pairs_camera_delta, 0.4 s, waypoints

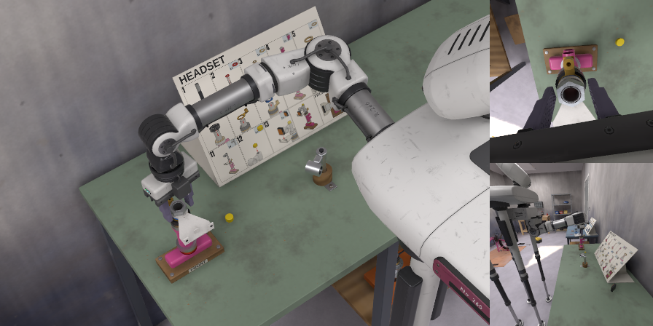R -142 95 1555, 9 66 75, 73 -56 40, 48. Base. Camera 1398, -9 -66 -75

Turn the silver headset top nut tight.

position x=-1 y=-5 z=-6 rotation rx=-1.1 ry=-8.3 rz=-9.4 | base forward=+0 left=+0 turn_left=+0.0
